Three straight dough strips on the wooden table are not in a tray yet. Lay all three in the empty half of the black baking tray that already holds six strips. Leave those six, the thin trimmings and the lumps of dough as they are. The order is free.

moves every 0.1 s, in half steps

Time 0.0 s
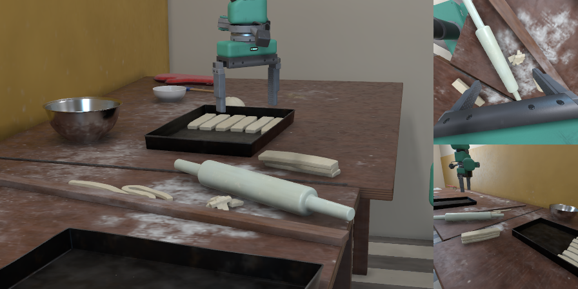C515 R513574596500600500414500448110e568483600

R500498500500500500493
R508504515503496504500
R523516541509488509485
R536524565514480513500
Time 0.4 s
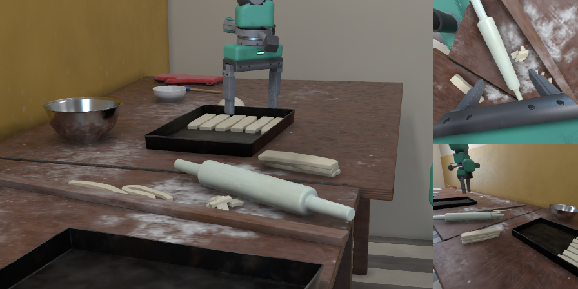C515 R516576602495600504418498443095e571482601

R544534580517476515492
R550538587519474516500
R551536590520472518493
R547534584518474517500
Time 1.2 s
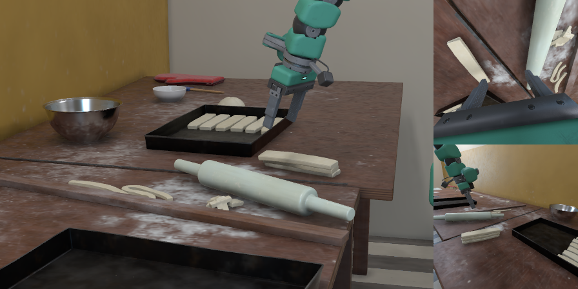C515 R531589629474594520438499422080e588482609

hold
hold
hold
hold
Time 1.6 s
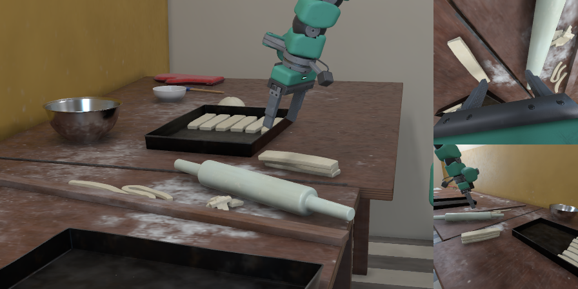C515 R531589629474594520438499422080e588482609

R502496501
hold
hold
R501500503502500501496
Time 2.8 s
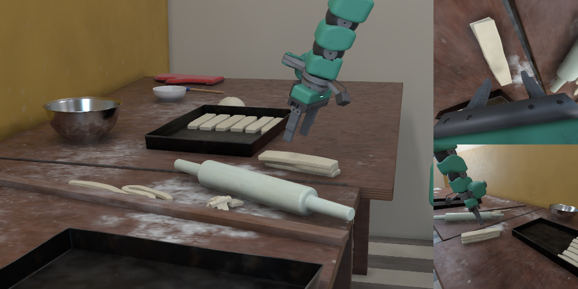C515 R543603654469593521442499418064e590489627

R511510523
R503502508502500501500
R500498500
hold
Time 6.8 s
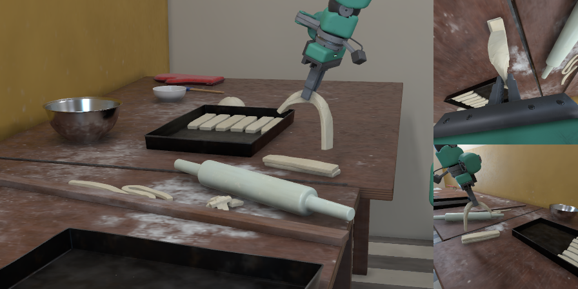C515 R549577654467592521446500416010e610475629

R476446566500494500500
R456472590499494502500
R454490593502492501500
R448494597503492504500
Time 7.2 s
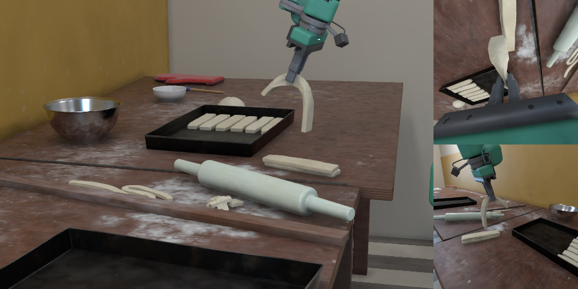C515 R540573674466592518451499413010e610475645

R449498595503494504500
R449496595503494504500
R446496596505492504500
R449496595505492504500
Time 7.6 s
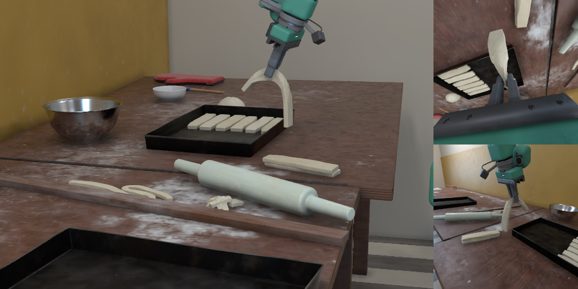C515 R529572695463591517456499410010e603482663

R450498593505492504500
R447494599505494504500
R450496598503494504500
R451496594505494504500
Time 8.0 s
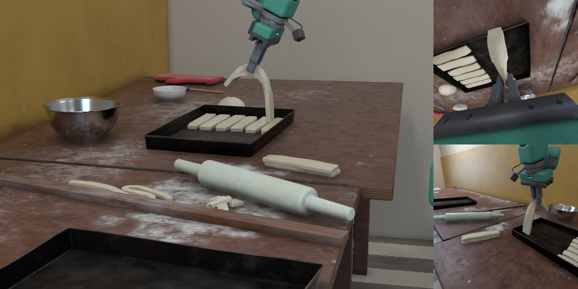C515 R519573716461591515461498408010e594492674

R452498592505494504500e436540532
R452502588505494504500e432538537
R457514582505494503500e439546540
R477536553503496504500e469540538
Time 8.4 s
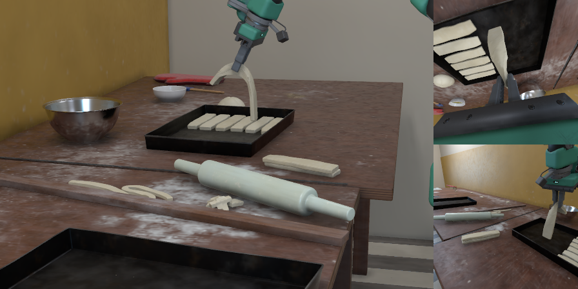C515 R510575735459590515466500406010e580503683

R501562522
R517570501
R515562492
R499546497501500503500
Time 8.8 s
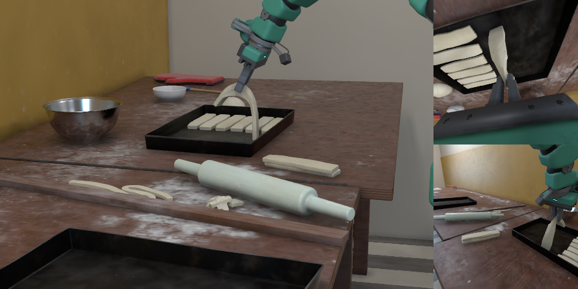C515 R512590736458589515466499406009e581509687

R469530510503500504500
R450528516505500504500
R445532518504500506500
R450544516503500508500
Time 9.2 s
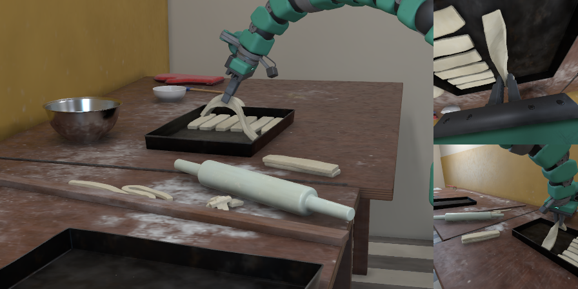C515 R502598740455588516466500406010e573519688

R455548516503500508500
R463554509503500508500
R467554509
R477550507502500505500
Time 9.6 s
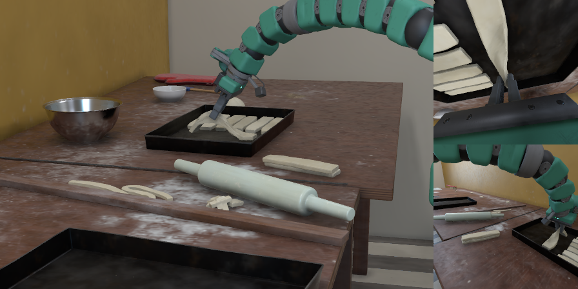C515 R494610743451585517466500406010e566532690

R482552505502500505500
R490544502
R494538499501500503540
R498522499
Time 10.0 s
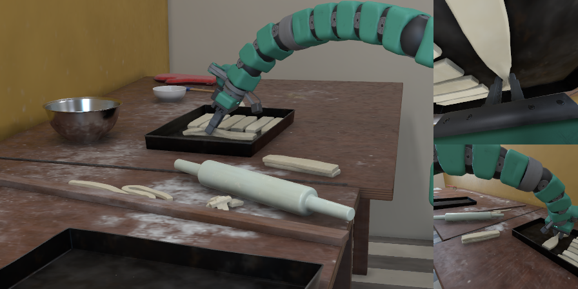C515 R491620743449584518466499406033e563541691

hold
R501496498
hold
hold
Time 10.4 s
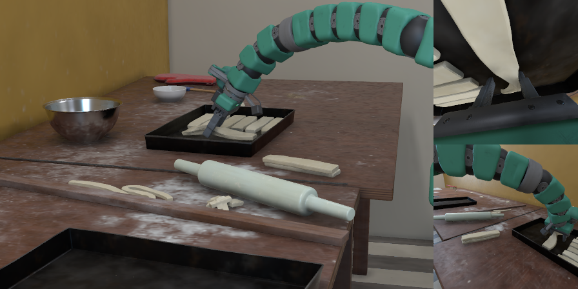C515 R491620744449584518466499406050e563542691

hold
hold
R501496498
hold
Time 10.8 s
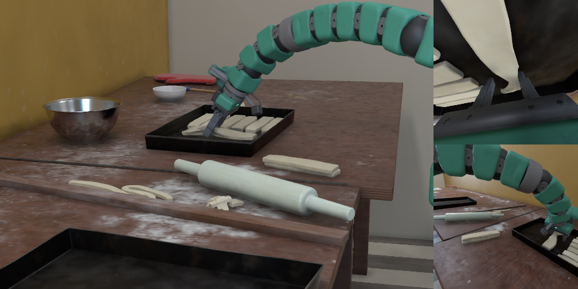C515 R491620743449584518466499406050e563542691

R501496498
R501496498
hold
hold
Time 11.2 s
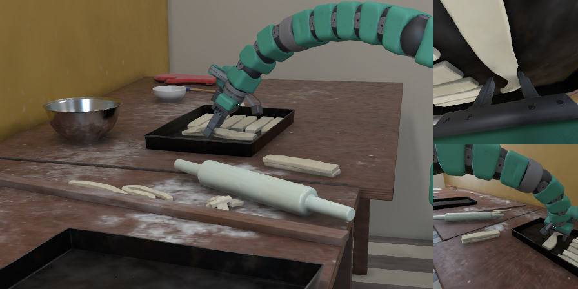C515 R491620743449584518466499406050e563541691

R511474494501502498500
R523448489501504498500
R533428480501504498500
R536428479
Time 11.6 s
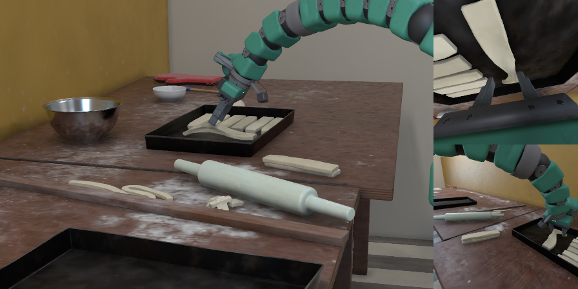C515 R497609740450584520464501407050e568531689

R526452483
R510482493
hold
hold
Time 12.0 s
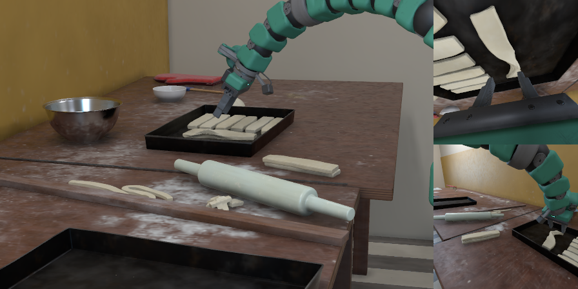C515 R499606739450585520464501407050e571524688

R501496498
R503494493500502500503
R522486466498504499500
R541478435497506496500
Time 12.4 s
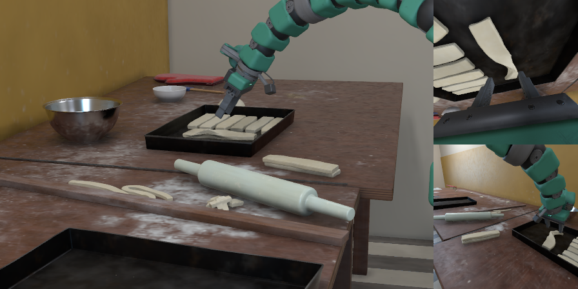C515 R502604734451585520462500408053e573521687

R549476419495508496500
R547488409496508494500
R550494408496506494500
R550494407496506494504
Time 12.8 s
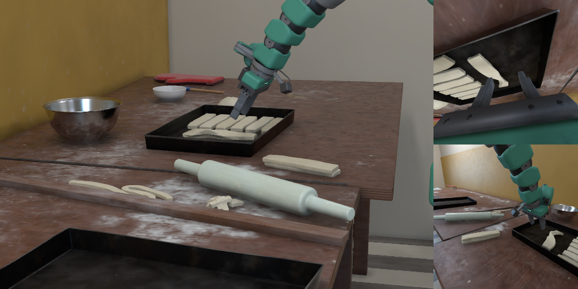C515 R513602715456587521457500410053e580507678

R550496407494506493500
R547494409496506494506
R549496410496508494500
R550494407496508494500
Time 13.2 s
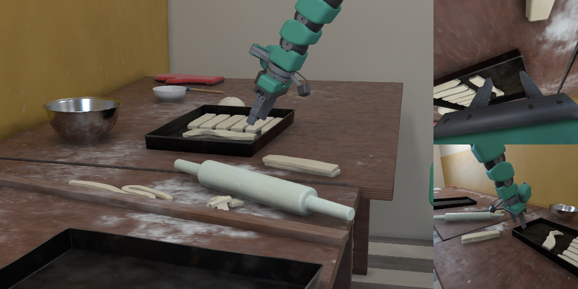C515 R523602695460589522451500413059e583498663

R550496407494506493500
R547494409496506494503
R548498408496508494500
R548494408496508494500
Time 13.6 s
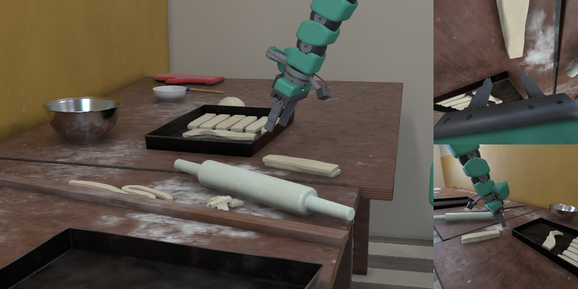C515 R534602675464591522446500416062e586493645

R548496408494506493500
R545500413496506494500
R532510431498506495500
R518524453498504495503
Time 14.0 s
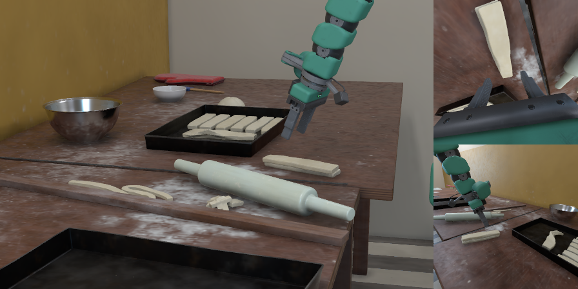C515 R542603659468592522443500418062e589490628

R508520477
hold
R501498498
hold
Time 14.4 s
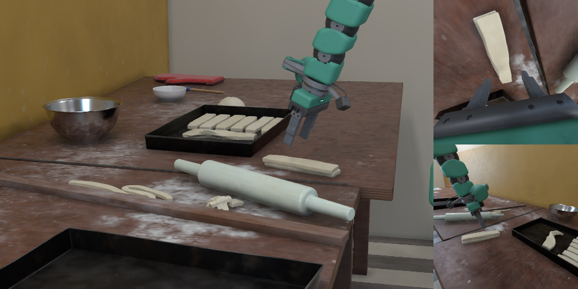C515 R543605657470593522442500418065e587491626

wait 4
R500498500
hold
hold
R494518508498502499496
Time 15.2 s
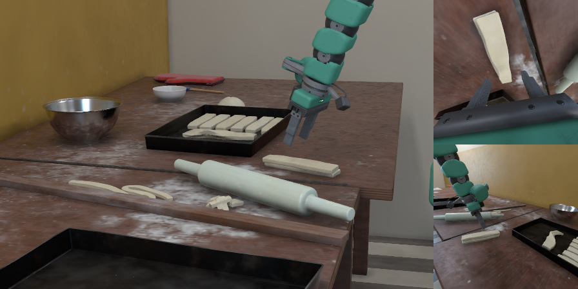C515 R543605657470593522443500418065e587491627

R489540515498504499493
R487550518498506499500
R490544513498506499500
R492538507
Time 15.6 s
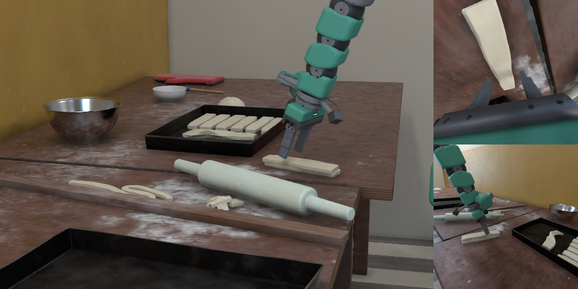C515 R540615660472594521439500420058e580499632

R496528505
R499512502
R500502500
R500498500
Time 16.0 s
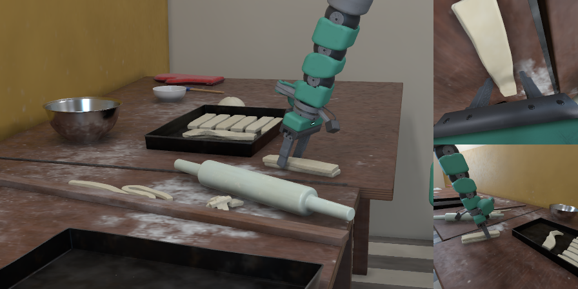C515 R539620661472594521439499421058e577502633

R500498500502500501460
R500498500500500500460
R501498498500500500460
R500498500500500500462
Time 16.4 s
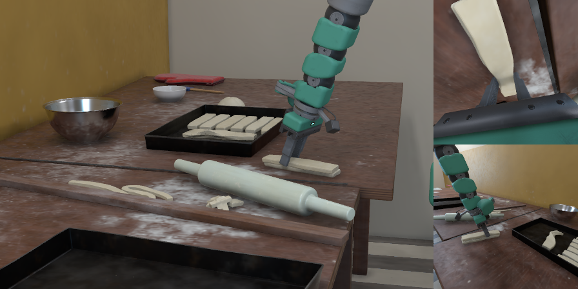C515 R539620661472593521439500421020e577502633

hold
hold
hold
hold
R503488499
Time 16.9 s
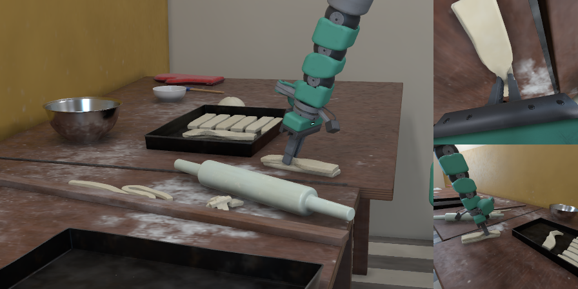C515 R539619661472593521439500421011e577502633

R504468495
R509448491501500503500
R515436487
R522434486
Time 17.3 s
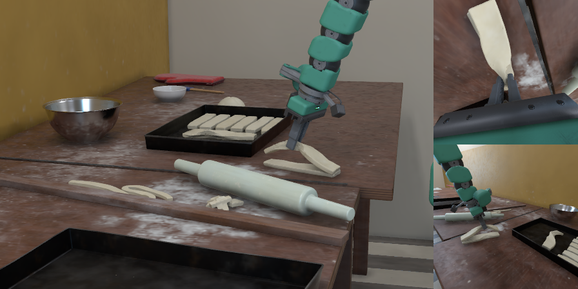C515 R542608659470593522439499421010e583495629

R523438484500500500500
R518452484
R509478491
R501494498500500500500
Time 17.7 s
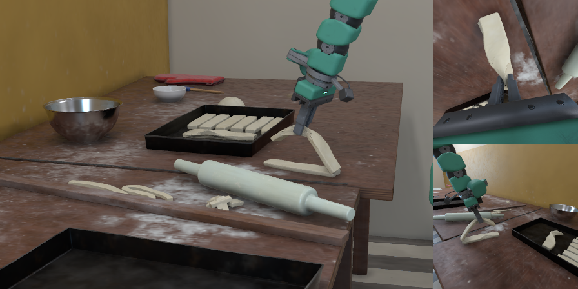C515 R545601657470593522439499421010e591488625

hold
R500496500
hold
R506478496
R517444488502498501500
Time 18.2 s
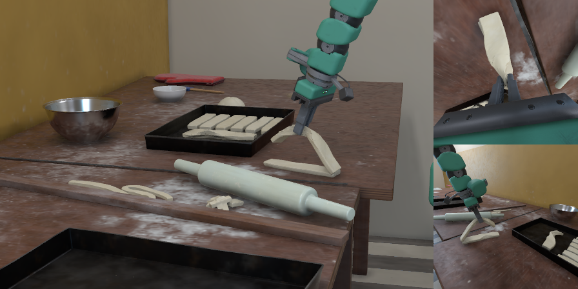C515 R545599656470593522439499421010e592487624

R524412482502496501500
R525398481502496501500
R511402501502494501500
R486420531500492500500
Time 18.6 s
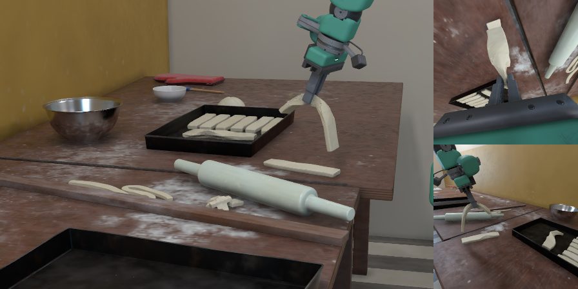C515 R550579654468592523442500418009e607475618

R458446562500492500500
R439474578502490501500
R433494586504490502500
R432500588503490504500
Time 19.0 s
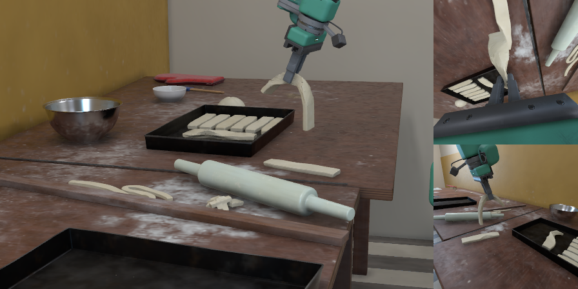C515 R538572670466592521448500415009e601474632

R431498587502490505500
R431498587502490505500
R429498586504490506500
R430500584503488504500
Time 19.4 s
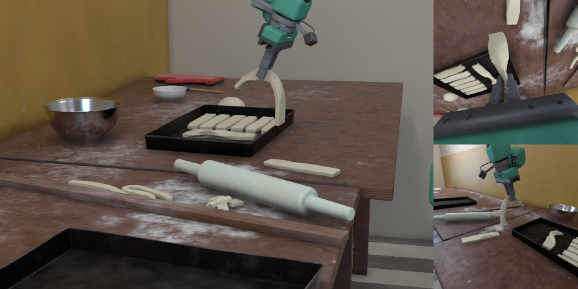C515 R523572689463591519455500411009e592480651

R432498585503488504500
R431498587504490506500
R432502585504490506500
R433508581504490506500
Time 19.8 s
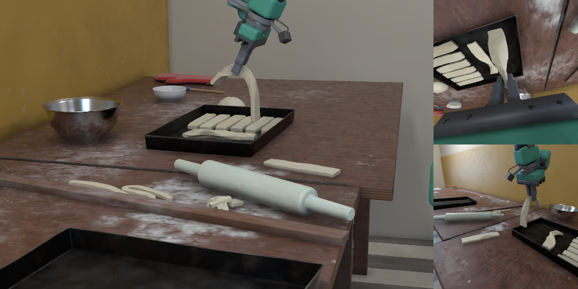C515 R508572708460590516463500407009e582490667

R455530563503492504500
R486558531
R507570503
R517570492
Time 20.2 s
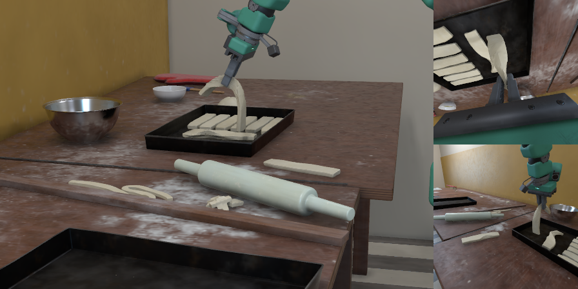C515 R504583717458589515466500406009e576500675

R506556496501500503500
R477534507502500505500
R456530513502500505500
R446534517504500506500
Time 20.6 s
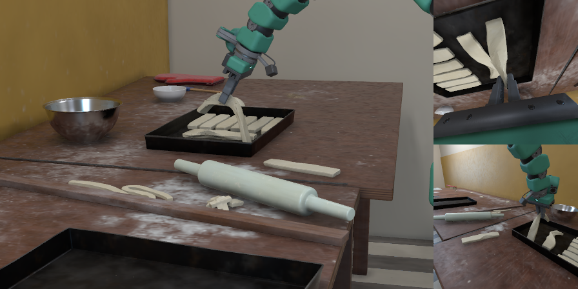C515 R500594719456588516466500406009e573508677

R448538517504500506500
R452548513504500506500
R458550514503500508500
R466552511503502508500
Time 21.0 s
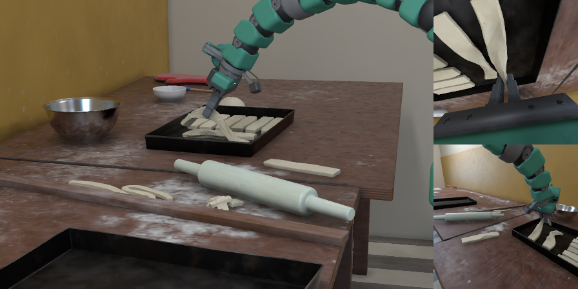C515 R489604722452586517466500406009e564520679

R474552508504502506500
R480550504504500506500
R489548504
R493540501
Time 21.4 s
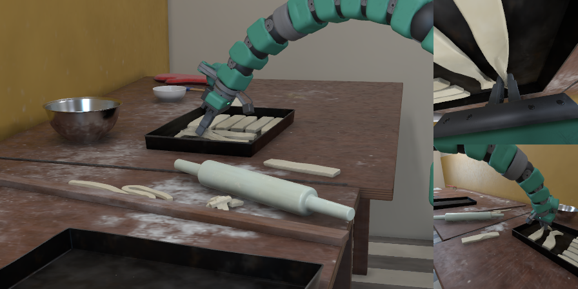C515 R485617724450584519466500406009e560531680

R495522497501500503523
R498508499
hold
hold
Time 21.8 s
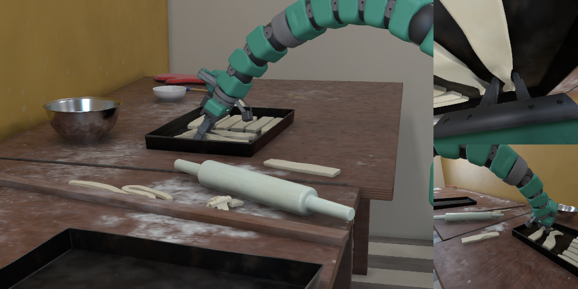C515 R484620724449584519466500406032e559533681

R501498498
hold
hold
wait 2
R511472494498500499500
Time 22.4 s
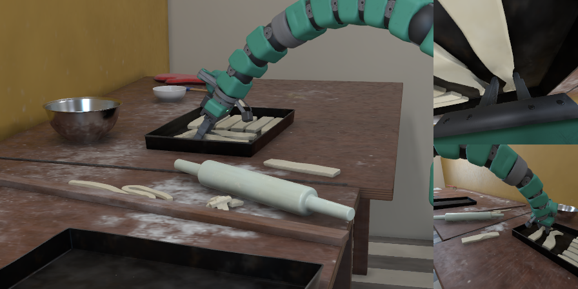C515 R485620724449584519466500406032e559533681

R526446488499502497500
R538428480499504497500
R540430477
R528452487499502497500
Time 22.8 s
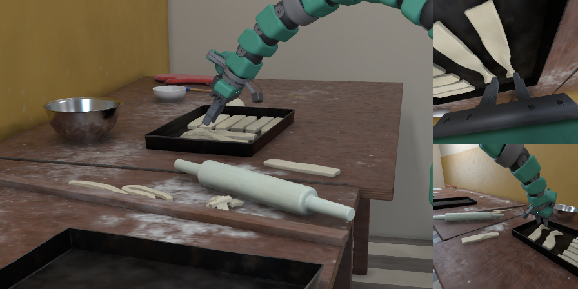C515 R492606720450584520464500407032e566519678

R511482494
R500496500498500499500
hold
hold
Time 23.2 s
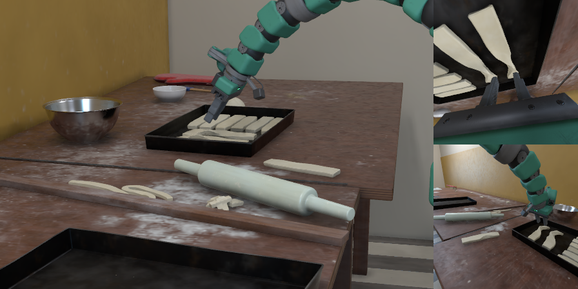C515 R492605720451585519463500407032e567517678

R528488469499504497504
R557480439498508495508
R570480420498508495500
R568494421496510494505
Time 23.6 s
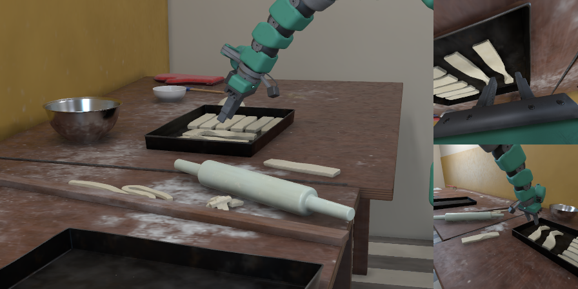C515 R504603707454586521458500409045e573508671

R569496419494510493500
R567496419495510491505
R569498418495510491500
R569496419496510494504
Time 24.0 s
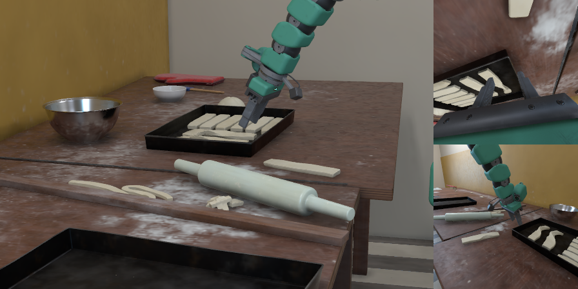C515 R518602689459589522451500413054e578499656

R569498418494510493500
R567496419495510491505
R569498418495510491500
R567496419495510491504
